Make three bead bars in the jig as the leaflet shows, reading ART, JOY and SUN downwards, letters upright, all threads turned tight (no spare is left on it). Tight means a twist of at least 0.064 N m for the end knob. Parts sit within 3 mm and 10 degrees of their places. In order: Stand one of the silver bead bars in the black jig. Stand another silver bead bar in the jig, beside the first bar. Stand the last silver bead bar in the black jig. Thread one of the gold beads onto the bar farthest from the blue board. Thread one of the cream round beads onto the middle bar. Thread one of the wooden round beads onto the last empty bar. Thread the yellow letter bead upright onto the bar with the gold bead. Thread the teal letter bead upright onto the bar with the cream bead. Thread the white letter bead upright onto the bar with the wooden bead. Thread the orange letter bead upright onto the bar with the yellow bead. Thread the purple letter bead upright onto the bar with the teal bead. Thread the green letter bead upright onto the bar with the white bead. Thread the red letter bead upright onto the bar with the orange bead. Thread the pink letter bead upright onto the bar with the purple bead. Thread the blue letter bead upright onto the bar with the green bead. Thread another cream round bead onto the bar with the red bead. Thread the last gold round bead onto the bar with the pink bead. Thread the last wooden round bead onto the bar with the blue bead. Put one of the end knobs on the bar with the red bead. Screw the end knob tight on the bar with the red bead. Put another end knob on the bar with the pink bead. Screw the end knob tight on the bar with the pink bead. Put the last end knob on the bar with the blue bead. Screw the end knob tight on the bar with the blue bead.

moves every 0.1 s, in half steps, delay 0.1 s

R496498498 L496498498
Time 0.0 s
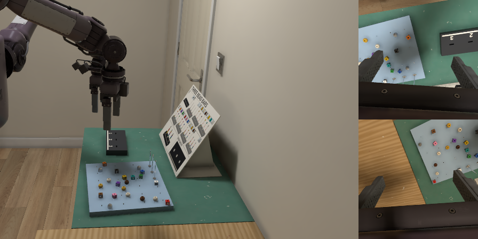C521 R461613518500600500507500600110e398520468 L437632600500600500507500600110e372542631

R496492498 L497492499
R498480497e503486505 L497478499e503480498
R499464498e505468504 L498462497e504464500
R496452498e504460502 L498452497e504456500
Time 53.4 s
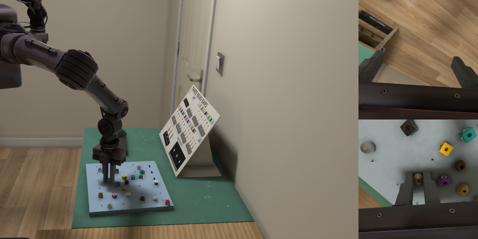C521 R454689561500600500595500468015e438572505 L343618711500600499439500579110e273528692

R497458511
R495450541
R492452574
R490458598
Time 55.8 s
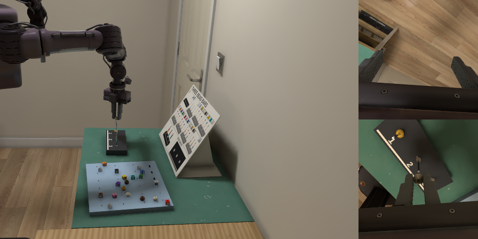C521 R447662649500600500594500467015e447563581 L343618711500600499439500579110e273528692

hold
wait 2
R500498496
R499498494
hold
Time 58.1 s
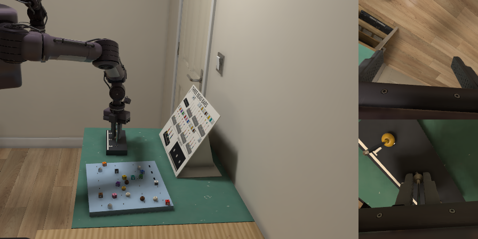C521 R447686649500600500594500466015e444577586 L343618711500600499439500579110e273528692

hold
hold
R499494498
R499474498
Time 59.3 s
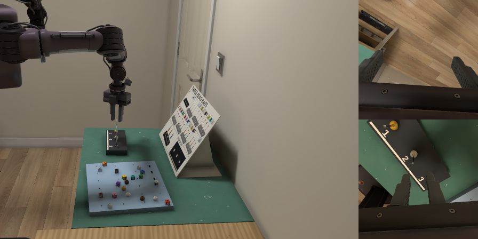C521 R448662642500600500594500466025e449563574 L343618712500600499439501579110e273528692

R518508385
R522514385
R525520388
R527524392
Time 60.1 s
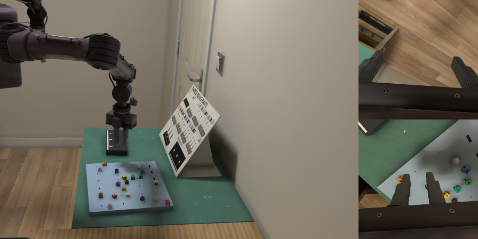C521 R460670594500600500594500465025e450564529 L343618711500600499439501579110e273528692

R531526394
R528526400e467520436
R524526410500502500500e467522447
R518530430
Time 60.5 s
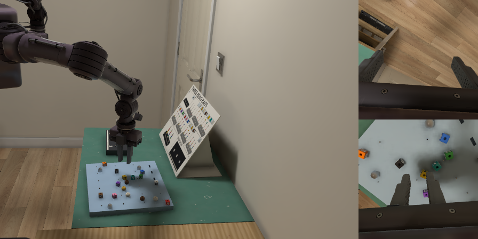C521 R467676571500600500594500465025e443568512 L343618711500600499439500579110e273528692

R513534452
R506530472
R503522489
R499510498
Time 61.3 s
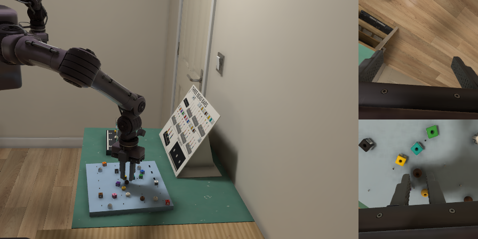C521 R470684559500600500593500464025e440571507 L343618711500600500439500579110e273529692

hold
R499500503
R498500504
hold
hold
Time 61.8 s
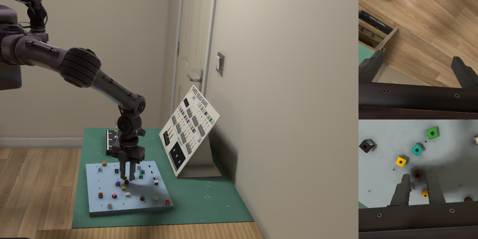C521 R470685559500600500593500464025e440571507 L343618711500600499439500579110e273529692

hold
R497508499
R497518499
R497520499
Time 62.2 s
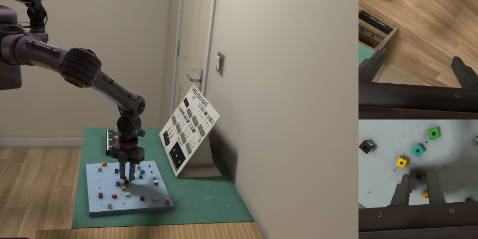C521 R470686559500600500593500464025e440571508 L343618711500600500439500579110e273529692

R499516498
R499508498
hold
hold
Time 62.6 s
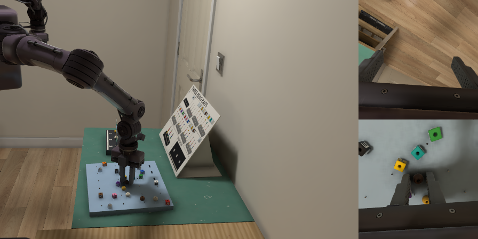C521 R470689559500600500593500464025e441572509 L343618711500600499439500579110e273529692

hold
R498498501500500500475
hold
hold
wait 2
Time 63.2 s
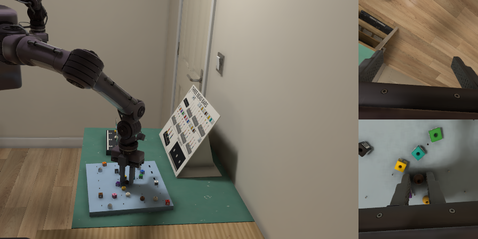C521 R470689560500600500593500464025e441572509 L343618711500600499439500579110e273529692

hold
R499496498
R498478501
R495458510
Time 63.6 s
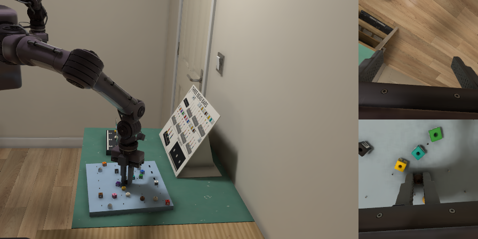C521 R470689559500600500593500464014e441572509 L343618711500600499439500579110e273529692

R488450541
R479454572
R474462594
R473466604
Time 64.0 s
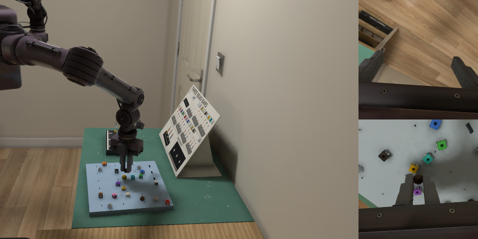C521 R468679568500600501593500464014e442570511 L343618711500600500439500579110e273529692

R471466605
R471466605
R470464603
R470464603e523486594
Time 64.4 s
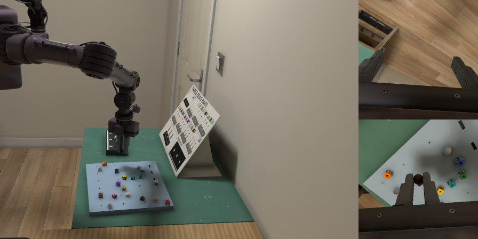C521 R462672592500600500593500464014e450569526 L343618711500600499439500579110e273529692

R470462603
R472460602
R474464594
R476466583500498500500e497470589
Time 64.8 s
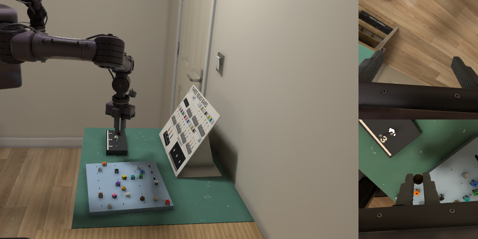C521 R455664615500600500593500464014e453566546 L343618711500600499439500579110e273528692

R480480567e494474574
R487496551e494496555
R492512529
R498518508
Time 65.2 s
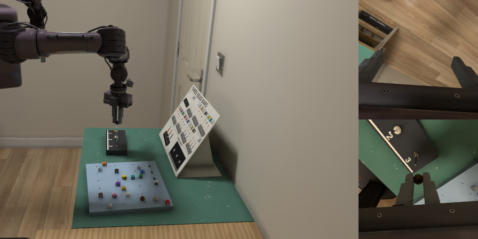C521 R450659631500600500594500465014e452562562 L343618711500600499439500579110e273528692

R499512498
hold
hold
hold
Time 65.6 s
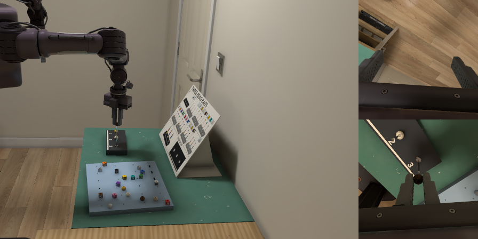C521 R450662632500600500594500465014e452564564 L343618711500600499439500579110e273528692

R499500498
hold
R500500496
R501500494
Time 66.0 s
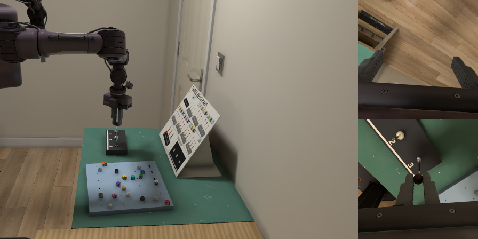C521 R450662632500600500594500465014e452564564 L343618711500600499439501579110e273528692

hold
hold
hold
R499512498
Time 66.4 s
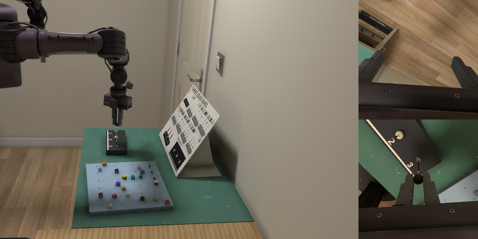C521 R450662632500600500594500465014e452564564 L343618711500600499439500579110e273528692

R500526500
R501528497
R501524497
R499536498
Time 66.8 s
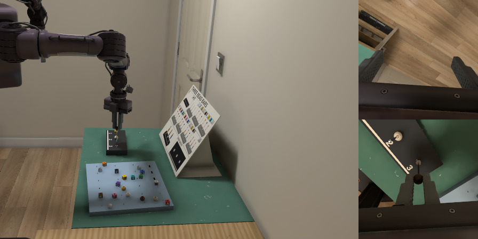C521 R450667632500600500594500465014e452566565 L343618711500600499439500579110e273528692

R498552497
R499560498
R501560497
R501550497
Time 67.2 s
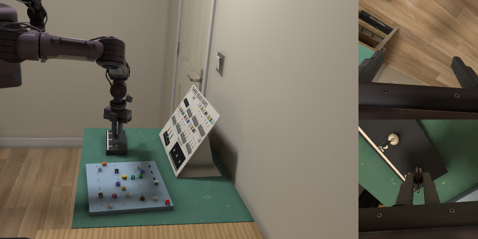C521 R450679632500600500594500465014e451572568 L343618711500600499439500579110e273528692

R499534498
R498516497
hold
hold
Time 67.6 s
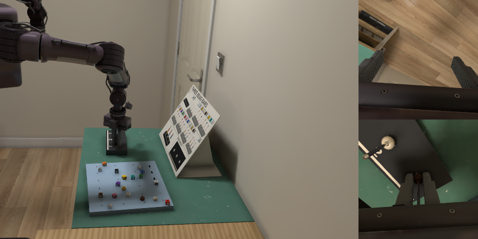C521 R450686632500600500594500465014e450577569 L343618711500600499439500579110e273528692

R501500497500500500511
hold
hold
hold
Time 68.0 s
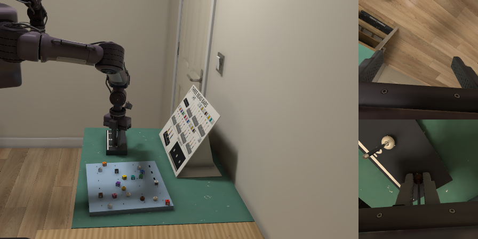C521 R450686632500600500594500465014e450577569 L343618711500600499439501579110e273528692

hold
hold
R499484498
R499462498
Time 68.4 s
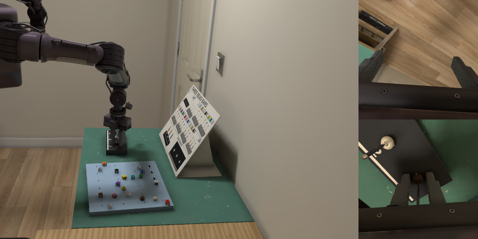C521 R450686632500600500594500465025e450577569 L343618711500600499439500579110e273528692

R499438498
R500418496e507454489
R499416491e506452482
R500430481500502500500e504462476
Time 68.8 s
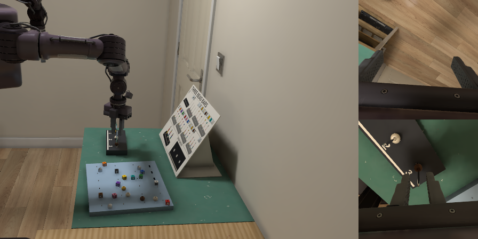C521 R450671632500600500594500465025e452569566 L343618711500600499439501579110e273528692

R503458460500508500500
R509490428500514500500
R517514402500520500500
R521524390498524501500
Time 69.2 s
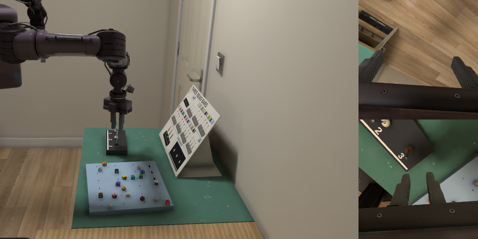C521 R452664621500600500591500457025e453564556 L343618712500600499439501579110e273528692

R526530390500526500500
R528532390500528500500
R527532389500530500500
R528530390500530500500e476504416
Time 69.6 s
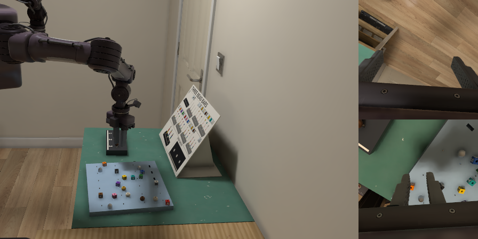C521 R459671597500600500580500439025e452567534 L343618711500600499439500579110e273528692

R526528394500528500500
R526524401500526500500
R521526416500522500500
R516532438500516500500
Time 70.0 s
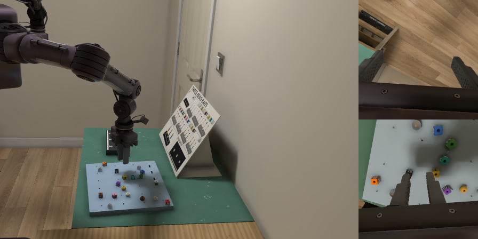C521 R465677574500600500565500424025e445569516 L343618711500600499439500579110e273528692

R509534461500510500500
R504526483
R501516494
R500506500499500498500
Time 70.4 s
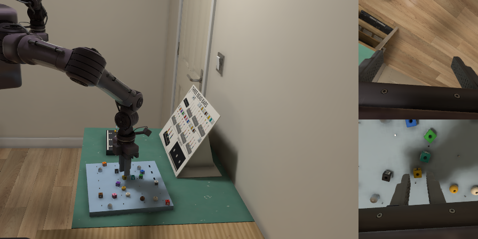C521 R467684567500600500560501420025e443571512 L343618711500600499439500579110e273528692

hold
hold
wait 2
R497498499
hold
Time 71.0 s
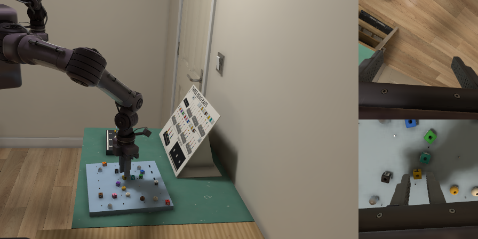C521 R467685567500600500560500420025e443571512 L343618711500600499439500579110e273528692

R498498501
hold
hold
hold
R497508499500502500500
